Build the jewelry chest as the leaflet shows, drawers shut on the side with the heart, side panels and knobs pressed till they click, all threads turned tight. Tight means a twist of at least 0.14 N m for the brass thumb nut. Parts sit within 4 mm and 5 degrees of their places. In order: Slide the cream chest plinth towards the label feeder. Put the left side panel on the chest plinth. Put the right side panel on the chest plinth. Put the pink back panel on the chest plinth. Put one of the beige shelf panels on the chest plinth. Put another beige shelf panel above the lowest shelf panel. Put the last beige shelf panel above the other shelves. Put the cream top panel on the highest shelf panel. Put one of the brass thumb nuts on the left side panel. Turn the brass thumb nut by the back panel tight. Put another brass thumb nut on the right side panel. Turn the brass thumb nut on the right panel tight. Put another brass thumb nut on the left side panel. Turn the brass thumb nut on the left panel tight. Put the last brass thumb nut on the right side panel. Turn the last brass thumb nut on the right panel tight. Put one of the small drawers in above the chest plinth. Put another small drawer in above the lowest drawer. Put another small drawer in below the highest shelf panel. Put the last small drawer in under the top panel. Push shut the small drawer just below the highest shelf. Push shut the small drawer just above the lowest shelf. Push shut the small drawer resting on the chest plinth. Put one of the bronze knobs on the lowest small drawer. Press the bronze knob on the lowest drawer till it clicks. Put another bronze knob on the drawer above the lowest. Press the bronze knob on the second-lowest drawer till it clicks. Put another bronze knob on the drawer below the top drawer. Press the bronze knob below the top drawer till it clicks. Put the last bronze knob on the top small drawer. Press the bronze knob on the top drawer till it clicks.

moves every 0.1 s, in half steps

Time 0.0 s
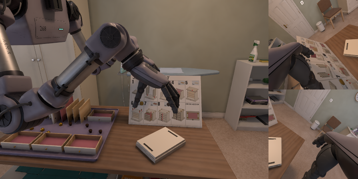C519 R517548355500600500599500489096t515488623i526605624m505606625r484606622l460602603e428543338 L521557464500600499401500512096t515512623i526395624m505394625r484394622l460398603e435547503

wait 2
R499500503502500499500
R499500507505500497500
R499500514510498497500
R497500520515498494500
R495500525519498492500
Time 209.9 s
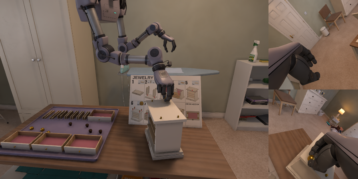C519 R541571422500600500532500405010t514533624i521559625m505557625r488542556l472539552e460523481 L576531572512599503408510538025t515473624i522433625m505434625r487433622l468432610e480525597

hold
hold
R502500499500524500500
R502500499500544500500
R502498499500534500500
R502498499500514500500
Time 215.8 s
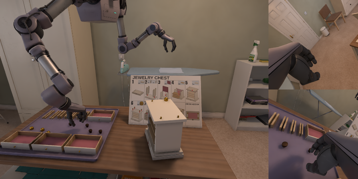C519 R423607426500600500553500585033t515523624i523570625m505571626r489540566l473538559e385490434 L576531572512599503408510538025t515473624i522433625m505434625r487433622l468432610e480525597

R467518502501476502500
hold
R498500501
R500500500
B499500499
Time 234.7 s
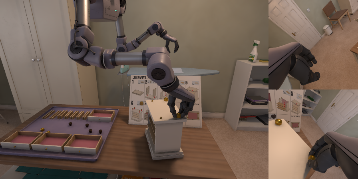C519 R545571382499600500596501526011t515533624i522559625m505560626r489540562l473538556e451513405 L577531556512599504405510529025t515473624i522433625m505434625r487433622l468432610e479525571

R503500501499614498500i499492498l500500498
R502500499499616498500r500500497l500500498
R502500499497614499500
R502500499497616499500i499493497r500501497l500501498
R499500498496616500500
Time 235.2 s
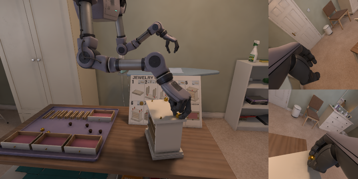C519 R546571382500600502572501430011t516533624i522559625m505559626r488541558l473538553e451522427 L577531556512599504405510529025t515473624i522433625m505434625r487433622l468432610e479525570

R499500498496616502500
R499500498498616501500r500501499l500501498
R499498498498614501500
R499498498499616503500
R500500500499614503500r500501499l500501499
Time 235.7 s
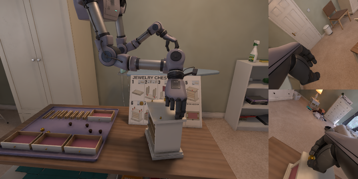C519 R546571381501600501476501403011t516533624i522559625m505559626r488542557l472539551e473521438 L577531555512599504405510529025t515473624i522433625m505434625r487433622l468432610e479525570

R500498500499614503500
R500498500499616503500
R500498500502616504500
R498498501502608504500
R499496503501570502500
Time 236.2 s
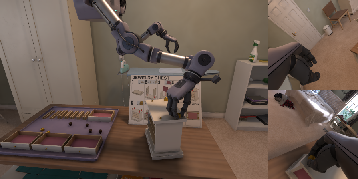C519 R545571381501600499406500467011t516533624i522559625m505559626r488543556l472540551e499507431 L577531555512599504405510529025t515473624i522433625m505434625r487433622l468432610e479525570

hold
R499498503
hold
R500500500501500502500t499510497i500495498m500493497
R500498500501502502500t500503499i500498499m500498499
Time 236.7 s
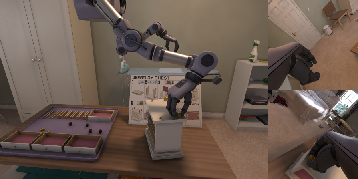C519 R545571381500600500404500472012t516533624i522559625m505559626r488543556l472540551e502504429 L577531555512599504405510529025t515473624i522433625m505434625r487433622l468432610e479525571

Rt500499500i500501500m500501500
R501496502502502499500
R501494502500496500500i500501500m500501500
R500494500500460500500t500499500m500501500
R501498502500418500500t500497500i500502500m500503500
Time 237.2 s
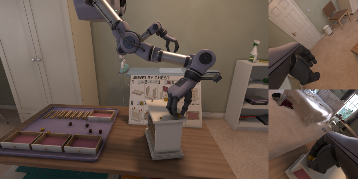C519 R545570381500600500410500456016t516531624i522561625m505561626r488543556l472540551e500506431 L577531555512599504405510529025t515473624i522433625m505434625r487433622l468432610e479525571

R499502503500398500500i500504500m500504499
R501500502500392500500
R500500500499394498500r500499502l500499501
R498500501499394498500i500501500m500503500r500499505l500499504
R498500501499392498500t499499500i500501500m500502500r500497506l501498505
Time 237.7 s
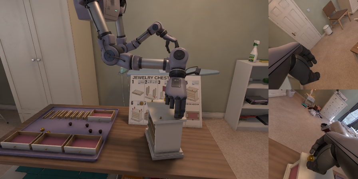C519 R545570382500600501485501401023t516528624i522565625m505566625r488542559l473539553e476520439 L577531556512599504405510529025t515473624i522433625m505434625r487433622l468432610e479525571

R500500500499392498500i500502500r500498506l501498505
R500500500499392498500r500499505l500499505
R498500501499392498500
R498498501499392498500r500500502
R498498501501394497500l500500501
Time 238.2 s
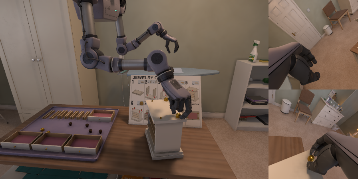C519 R545570382499600500573500432025t515527624i522567625m505567625r489540565l473538559e454523431 L577531556512599504405510529025t515473624i522433625m505434625r487433622l468432610e479525571

R499500498502394499500r500500501
R499500498502390499500
R499498498502392499500
R497498499502392499500
R499498498504394498500
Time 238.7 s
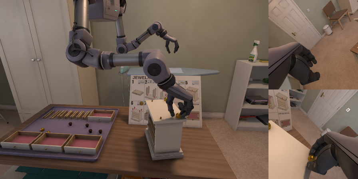C519 R545571382499600499599501513025t515527624i522567625m505567625r489540566l473537559e448515409 L577531555512599504405510529025t515473624i522433625m505434625r487433622l468432610e479525571

R501496497504394498500
R501496497502394499500
R501498497502392499500
R502498499503392501500
R504496498503394501500
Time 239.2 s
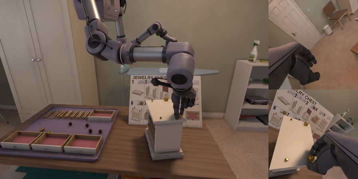C519 R545570381500600499537501593025t515527624i522567625m505567625r489540566l473537559e471507402 L577531555512599504405510529025t515473624i522433625m505434625r487433622l468432610e479525570

R502498499501394502500
R501498502501398502500
R502496504501436502500
R499496503501474502500
hold
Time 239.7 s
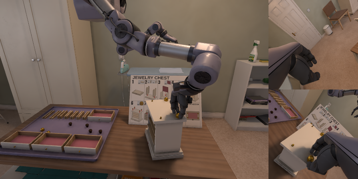C519 R545570381500600500480500598025t515527624i522567625m505567625r489540566l473537559e496497407 L577531555512599504405510529025t515473624i522433625m505434625r487433622l468432610e479525570

R500500500
hold
hold
R500504500m500498500
R500508500500502500500t500503501i500497501m500495500
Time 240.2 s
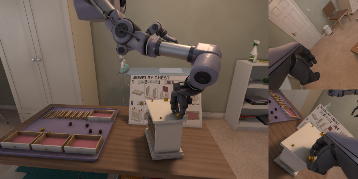C519 R545571381500600500481500598024t515527624i522567625m505566625r489540566l473537559e497496407 L577531556512599504405510529025t515473624i522433625m505434625r487433622l468432610e479525571

R500506500500504500500m500495500
R500502500500504500500t500504500i500496500m500495500
R500502500500504500500t500506500i499494500m500495500
R500502500500512500500i499494500m500495500
R500502500498550501500t500500499i499494500m500495500
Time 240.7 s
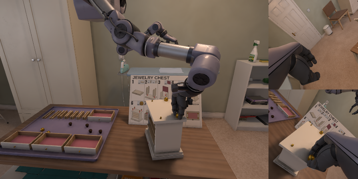C519 R545571381500600500486500599014t515531625i522561626m505559626r489540566l473537559e495497406 L577531555512599504405510529025t515473624i522433625m505434625r487433622l468432610e479525571

R500502500498590501500t501505499i500497499m500498499
R496502500499610498500t501512496i500494497m500496497r500500498l500500498
R497500499501616497500t502519494i499492496m500493496r500500497
R496500502503612496500t503518494i499490497m500491496r500500497l500500497
R499500503501614497500i499490497r500500497
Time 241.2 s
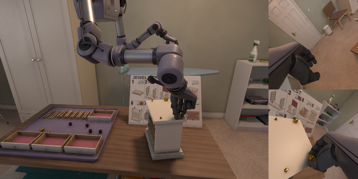C519 R545571381499600499578501563011t514533624i522561626m505559625r489540563l473538557e462510402 L577531555512599504405510529025t515473624i522433625m505434625r487433622l468432610e479525571

R500500504501614497500r500500497l500500498
R500500504501616497500r500500497l500500498
R500500504501614497500r500500497l500500498
R502500504499614498500
R502500504497614499500m500492496r500501497l500501498
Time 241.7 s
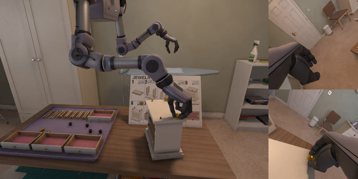C519 R545571381499600501594501465011t514533624i522560626m505558625r489540559l473538554e447519417 L577531555512599504405510529025t515473624i522433625m505434625r487433622l468432610e479525571

R502500504497614499500
R504500503497616499500
R504500503498614501500r500501499l500501498
R503500501498614501500
R503500501498616501500
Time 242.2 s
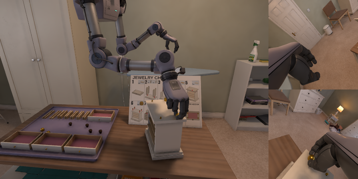C519 R545572381501600501517501401011t514533624i522560626m505558625r488542556l472539551e462524437 L577531556512599504405510529025t515473624i522433625m505434625r487433622l468432610e479525570

R503498501499618503500r500501499l500501499
R504498500499616503500
R504500500499614503500
R502498499499616503500
R502498499499614503500
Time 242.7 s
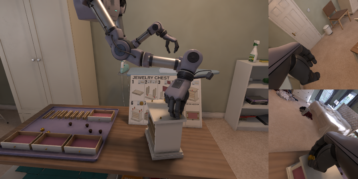C519 R545572381501600500424501435011t514533624i522560625m505558625r488543555l472540550e489514435 L577531556512599504405510529025t515473624i522433625m505434625r487433622l468432610e479525570

R502498499501606502500
R500498500501570502500t505517495
R500498500501528502500
hold
hold
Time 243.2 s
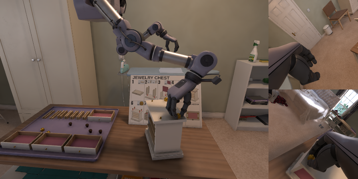C519 R545572381500600500404500472011t515533624i522560626m505558625r488543555l472540550e502504429 L577531556512599504405510529025t515473624i522433625m505434625r487433622l468432610e479525571

hold
hold
R501498497
R503498496
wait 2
R503498496500502500500t502513496i499492498m500495498
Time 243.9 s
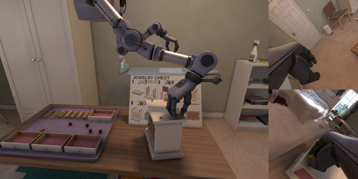C519 R545572381500600500404500472011t515533624i522561626m505558625r488543555l472540550e502504429 L577531556512599504405510529025t515473624i522433625m505434625r487433622l468432610e479525571

R503496496t501504499i500497499m500498499
R502494495500504500500t500499500i500501500m500501500
R500494496500498500500
R503494496500460500500t501500500i500501500
R502496499500418500500t501500500i500501500m500500499
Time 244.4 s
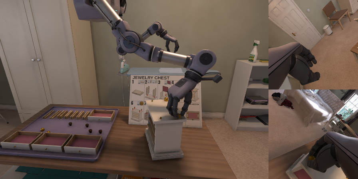C519 R546570381500600500410500456015t515531625i522562626m505561626r488543555l472540550e500506430 L577531555512599504405510529025t515473624i522433625m505434625r487433622l468432610e479525571

R499500503500398500500t500497500i500503500m500501499
R501500502499392498500t500494500i501505500m500506500r500499503l500499503
R501500502499394498500t500496500m500507500r500499505l500499504
R499502503500392500500m500504500r500499505l500499505
R497502504500392500500r500499506l500499505
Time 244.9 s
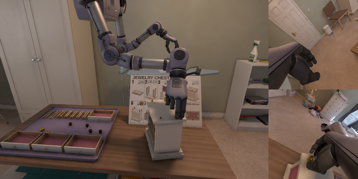C519 R546570381499600501485501401026t515527625i522567626m505567625r488541560l473539555e477520438 L577531556512599504405510529025t515473624i522433625m505434625r487433622l468432610e479525571

R498500501499394498500r500499505l500499504
R498500501499392498500r500499504l500499503
R498502501499392498500
R498500501501392497500r500500501
R498500501502392499500r500500501l500500501
